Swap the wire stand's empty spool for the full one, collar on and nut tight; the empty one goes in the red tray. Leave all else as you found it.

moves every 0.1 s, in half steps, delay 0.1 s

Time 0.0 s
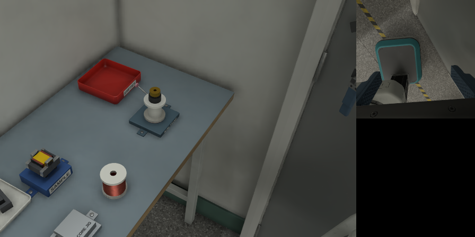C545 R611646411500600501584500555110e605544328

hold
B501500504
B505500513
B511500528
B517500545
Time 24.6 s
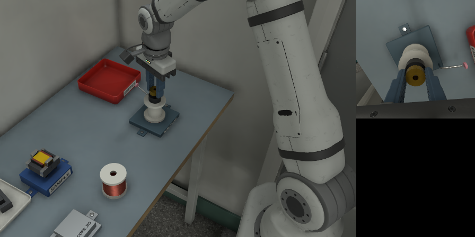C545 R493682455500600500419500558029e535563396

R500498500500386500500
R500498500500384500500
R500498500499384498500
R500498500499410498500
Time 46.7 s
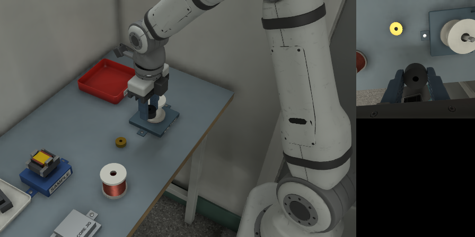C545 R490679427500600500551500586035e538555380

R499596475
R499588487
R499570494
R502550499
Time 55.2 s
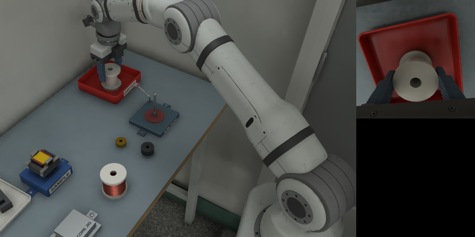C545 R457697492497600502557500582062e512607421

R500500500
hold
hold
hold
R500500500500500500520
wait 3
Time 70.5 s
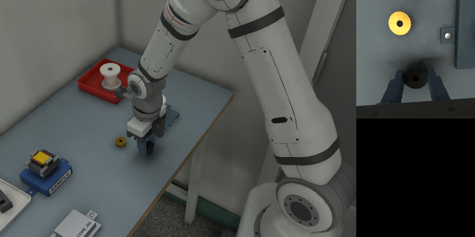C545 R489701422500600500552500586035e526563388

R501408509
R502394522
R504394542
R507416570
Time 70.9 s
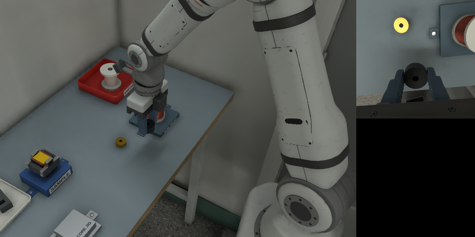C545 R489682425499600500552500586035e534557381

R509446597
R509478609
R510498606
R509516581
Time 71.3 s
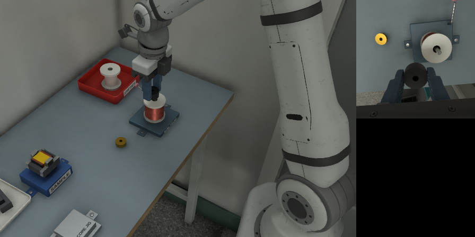C545 R492672445500600499552501586035e539557385

R506526552
R503520524
hold
hold
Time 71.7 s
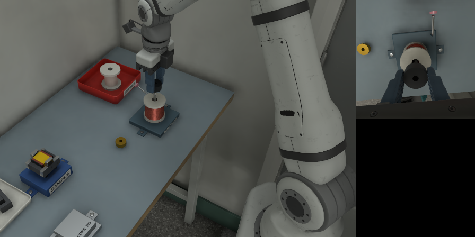C545 R493676455500600500552500586035e536562394

hold
R498502501
R498506501
R500510500
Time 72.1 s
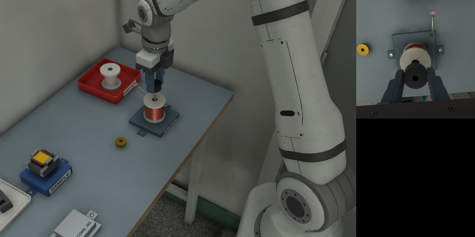C545 R493677455500600500552500586035e536562394

R500512500
R500516500
R500520500
R500524500
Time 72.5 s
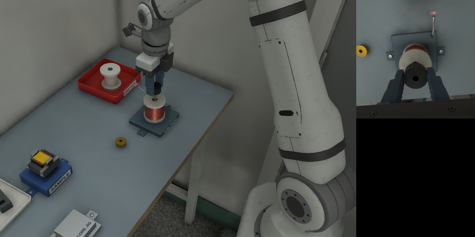C545 R493680455500600500552500586035e536563395

R502524499
R500524500
R500524500
R500518500
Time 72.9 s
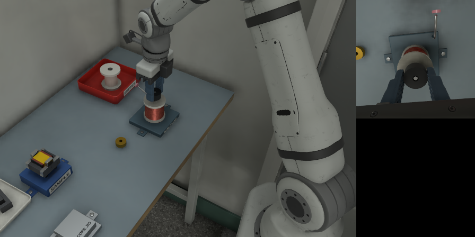C545 R493686455500600500552500586035e534565398

R500512500
R500506500
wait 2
R500500500
hold
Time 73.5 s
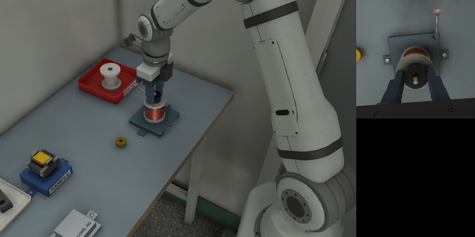C545 R493687455500600500552500586035e533566398

hold
hold
R500500500500500500517
hold
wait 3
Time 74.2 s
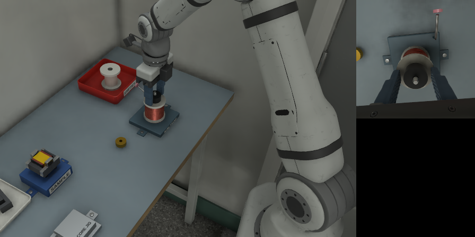C545 R493687455500600500552500586052e533566398

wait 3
R500492500
R500482500
R500468500
R497458495499496498494
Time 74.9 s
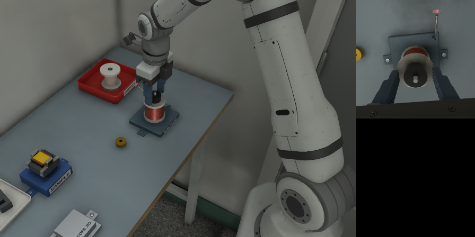C545 R493684455500600500552500586052e534564397

R479454473499486498500
R456458447500476500500
R439476425500470500500
R431496416500468500500
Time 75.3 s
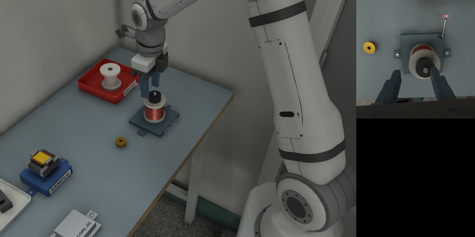C545 R488676449500600500543500590046e534561391

R433528419500466500500
R441554428498466501500
R457578449498468501500
R474588469498470501500
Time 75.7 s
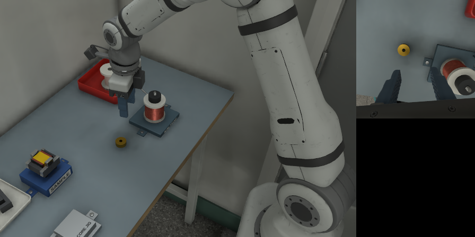C545 R473683431500600500518500598046e524563386

R489580486500476500500
R496560493500484500500
R499530498500490500500
R500510500
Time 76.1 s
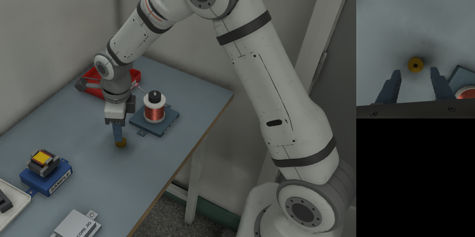C545 R470697428501600500503500600046e518569389

hold
hold
R501516502
R503532501
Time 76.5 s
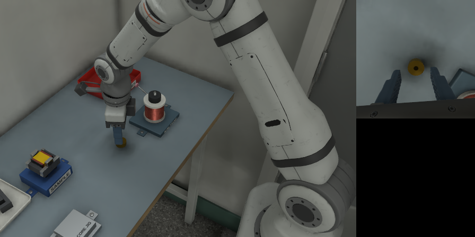C545 R470699428501600500501500600046e517570390

R503536501
R500530500
R500522500
R500516500
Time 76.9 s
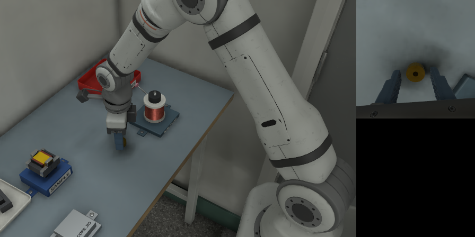C545 R471705428501600500501500600046e515573392

hold
hold
R500500500499500503460
R500500500499500503460
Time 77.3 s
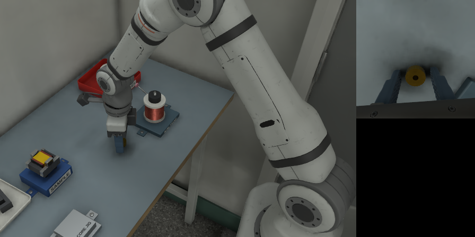C545 R471707428501600500501500600046e514574393

R500500500500500500460
R500498500500500500460
R500500500500500500466
hold
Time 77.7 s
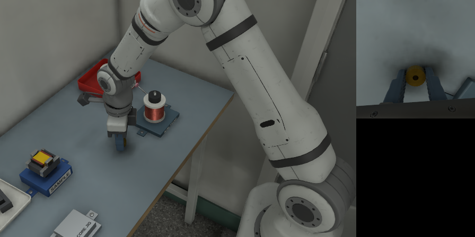C545 R471707428500600500501500600029e514574393

hold
hold
R500478500
R500454500500494500500
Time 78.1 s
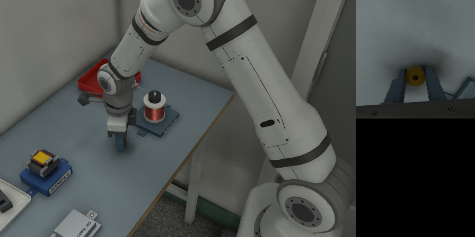C545 R471707428500600500501500600029e514574393

R503428501500462500500
R505416504500428500500
R509410511500408500500
R517412520500404500500
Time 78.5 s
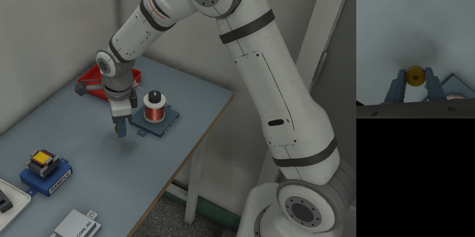C545 R471692429500600500467500594029e520567388

R527420533500402500500
R540434546499402498500
R549456559499400498500
R556478566500400500500
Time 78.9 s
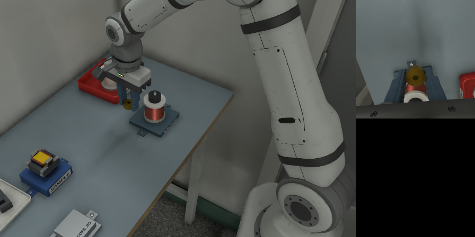C545 R479675439500600500409500541029e531560386

R559494572498402501500
R557504568500406500500
R545516555500418500500
R531524535500436500500
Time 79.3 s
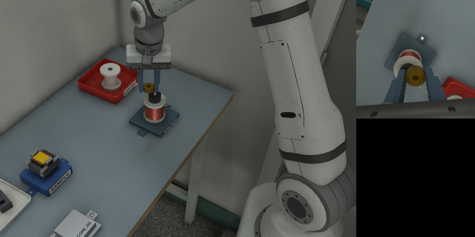C545 R490675451500600500401500483029e535561391

R515518517500464500500
R506506506
R502500499
hold
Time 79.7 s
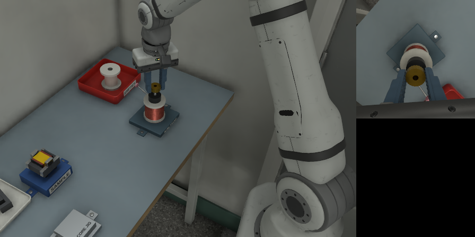C545 R493678455500600500408500461029e536562395

R500500500500498500500
R497504499
R497508499
R498510501
